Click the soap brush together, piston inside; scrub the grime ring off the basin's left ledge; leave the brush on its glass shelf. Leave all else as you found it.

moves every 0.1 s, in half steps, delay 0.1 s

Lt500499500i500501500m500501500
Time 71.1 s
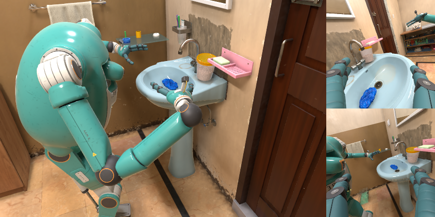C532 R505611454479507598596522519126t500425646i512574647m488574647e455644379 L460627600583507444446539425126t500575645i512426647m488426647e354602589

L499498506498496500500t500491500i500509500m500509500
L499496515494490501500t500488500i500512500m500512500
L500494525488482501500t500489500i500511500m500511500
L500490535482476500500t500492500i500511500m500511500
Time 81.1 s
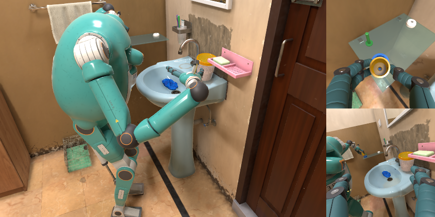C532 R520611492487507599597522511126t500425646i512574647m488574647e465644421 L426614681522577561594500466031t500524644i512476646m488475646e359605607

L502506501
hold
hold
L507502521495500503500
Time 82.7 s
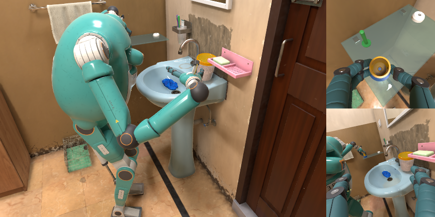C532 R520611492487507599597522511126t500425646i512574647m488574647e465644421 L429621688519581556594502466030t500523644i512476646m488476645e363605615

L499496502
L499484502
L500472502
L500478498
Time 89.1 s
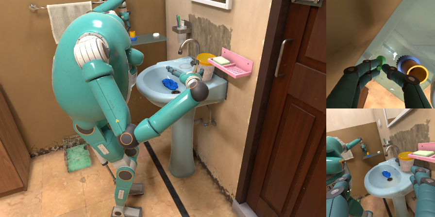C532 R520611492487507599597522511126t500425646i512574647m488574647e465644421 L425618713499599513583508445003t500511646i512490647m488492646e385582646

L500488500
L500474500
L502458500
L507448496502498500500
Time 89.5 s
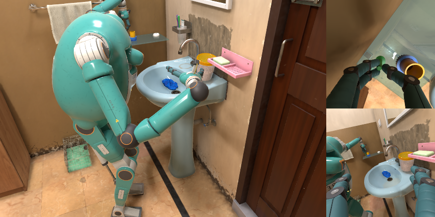C532 R520611492487507599597522511126t500425646i512574647m488574647e465644421 L425613713499599513583508445003t500511646i512490647m488492646e386579646

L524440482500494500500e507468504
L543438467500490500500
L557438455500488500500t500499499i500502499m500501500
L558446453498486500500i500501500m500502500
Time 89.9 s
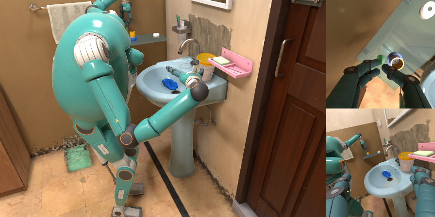C532 R520611492487507599597522511126t500425646i512574647m488574647e465644421 L432602708498599513586508450002t500511645i512491647m488492646e387574647

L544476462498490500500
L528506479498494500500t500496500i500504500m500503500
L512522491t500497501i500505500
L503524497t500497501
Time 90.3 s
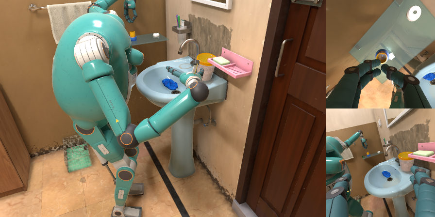C532 R521611492487507599597522511126t500425646i512574647m488574647e465644421 L440598701497599512589508456000t500509645i512493647m488494646e390572649

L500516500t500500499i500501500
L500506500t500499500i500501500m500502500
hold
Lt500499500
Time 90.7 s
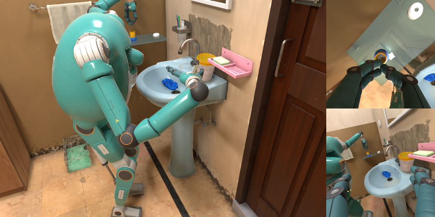C532 R520611492487507599597522511126t500425646i512574647m488574647e465644421 L440601701497599512589508456000t500507645i512495647m488496646e390574649

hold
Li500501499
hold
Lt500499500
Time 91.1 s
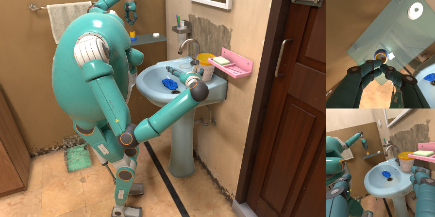C532 R520611492487507599597522511126t500425646i512574647m488574647e465644421 L440601701497599512589508456000t500507645i512496646m488496647e390574649

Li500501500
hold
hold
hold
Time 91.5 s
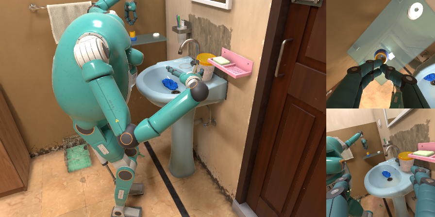C532 R520611492487507599597522511126t500425646i512574647m488574647e465644421 L440601701497599512589508456000t500507646i512496647m488496647e390574649

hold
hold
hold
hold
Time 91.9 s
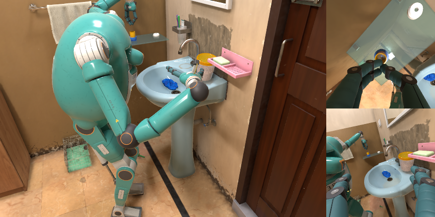C532 R520611492487507599597522511126t500425646i512574647m488574647e465644421 L440601701497599512589508456000t500507646i512496647m488496647e390574649

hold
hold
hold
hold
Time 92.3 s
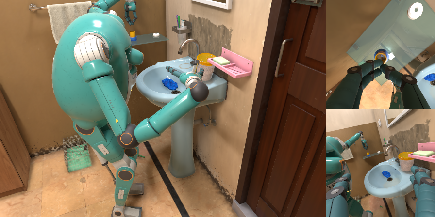C532 R520611492487507599597522511126t500425646i512574647m488574647e465644421 L440601701497599512589508456000t500507646i512496647m488496647e390574649

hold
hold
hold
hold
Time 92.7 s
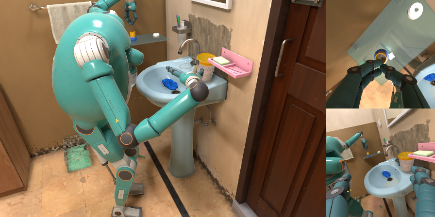C532 R520611492487507599597522511126t500425646i512574647m488574647e465644421 L440601701497599512589508456000t500507646i512496647m488496647e390574649

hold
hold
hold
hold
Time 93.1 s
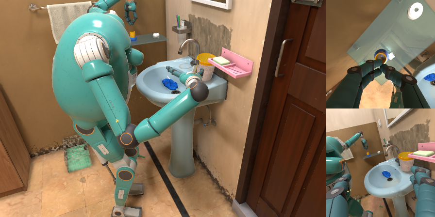C532 R520611492487507599597522511126t500425646i512574647m488574647e465644421 L440601701497599512589508456000t500507646i512496647m488496647e390574649

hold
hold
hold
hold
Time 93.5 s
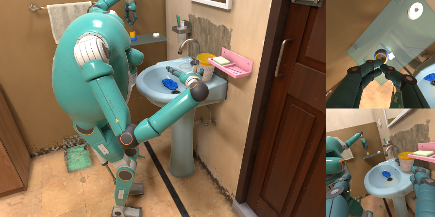C532 R520611492487507599597522511126t500425646i512574647m488574647e465644421 L440601701497599512589508456000t500507646i512496647m488496647e390574649

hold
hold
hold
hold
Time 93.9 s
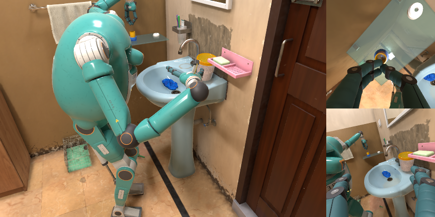C532 R520611492487507599597522511126t500425646i512574647m488574647e465644421 L440601701497599512589508456000t500507646i512496647m488496647e390574649

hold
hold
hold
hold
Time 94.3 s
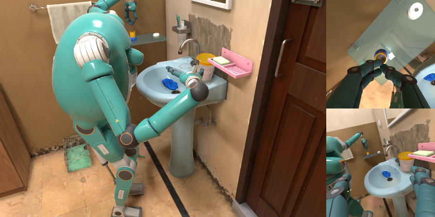C532 R520611492487507599597522511126t500425646i512574647m488574647e465644421 L440601701497599512589508456000t500507646i512496647m488496647e390574649

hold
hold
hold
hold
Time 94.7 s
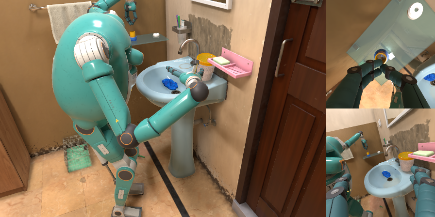C532 R520611492487507599597522511126t500425646i512574647m488574647e465644421 L440601701497599512589508456000t500507646i512496647m488496647e390574649

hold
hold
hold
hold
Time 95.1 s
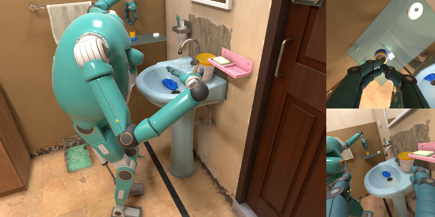C532 R520611492487507599597522511126t500425646i512574647m488574647e465644421 L440601701497599512589508456000t500507646i512496647m488496647e390574649

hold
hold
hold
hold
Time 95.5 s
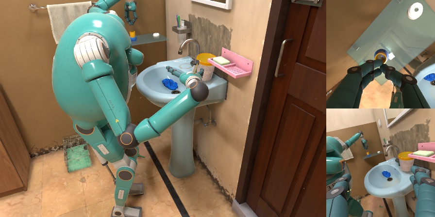C532 R520611492487507599597522511126t500425646i512574647m488574647e465644421 L440601701497599512589508456000t500507646i512496647m488496647e390574649

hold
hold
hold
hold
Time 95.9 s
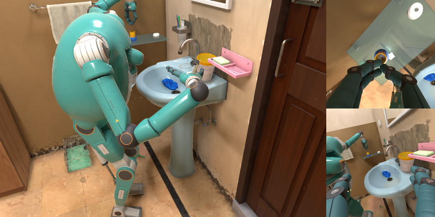C532 R520611492487507599597522511126t500425646i512574647m488574647e465644421 L440601701497599512589508456000t500507646i512496647m488496647e390574649

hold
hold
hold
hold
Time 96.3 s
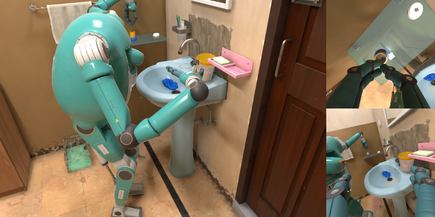C532 R520611492487507599597522511126t500425646i512574647m488574647e465644421 L440601701497599512589508456000t500507646i512496647m488496647e390574649

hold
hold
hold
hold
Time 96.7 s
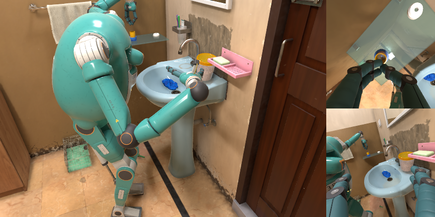C532 R520611492487507599597522511126t500425646i512574647m488574647e465644421 L440601701497599512589508456000t500507646i512496647m488496647e390574649

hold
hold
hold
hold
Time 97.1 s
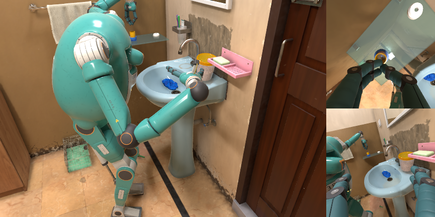C532 R520611492487507599597522511126t500425646i512574647m488574647e465644421 L440601701497599512589508456000t500507646i512496647m488496647e390574649

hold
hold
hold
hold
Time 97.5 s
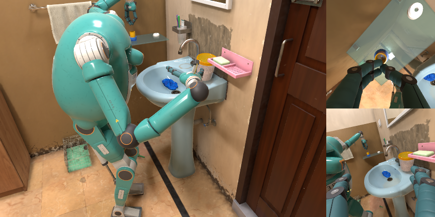C532 R520611492487507599597522511126t500425646i512574647m488574647e465644421 L440601701497599512589508456000t500507646i512496647m488496647e390574649

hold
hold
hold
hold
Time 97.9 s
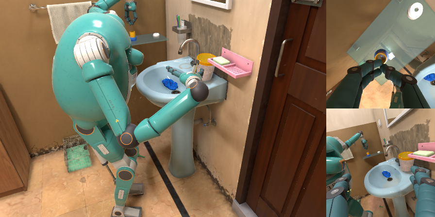C532 R520611492487507599597522511126t500425646i512574647m488574647e465644421 L440601701497599512589508456000t500507646i512496647m488496647e390574649

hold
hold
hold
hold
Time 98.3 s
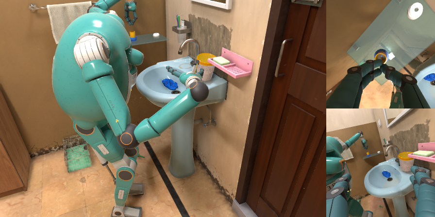C532 R520611492487507599597522511126t500425646i512574647m488574647e465644421 L440601701497599512589508456000t500507646i512496647m488496647e390574649

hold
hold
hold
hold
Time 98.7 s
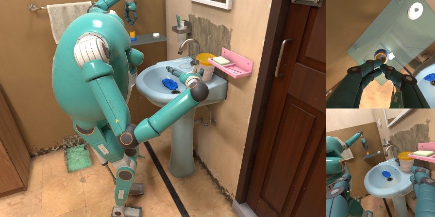C532 R520611492487507599597522511126t500425646i512574647m488574647e465644421 L440601701497599512589508456000t500507646i512496647m488496647e390574649

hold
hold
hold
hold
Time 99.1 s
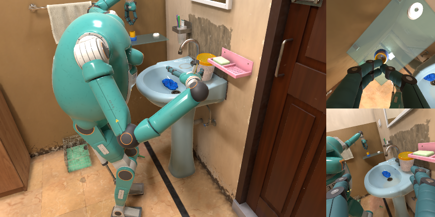C532 R520611492487507599597522511126t500425646i512574647m488574647e465644421 L440601701497599512589508456000t500507646i512496647m488496647e390574649

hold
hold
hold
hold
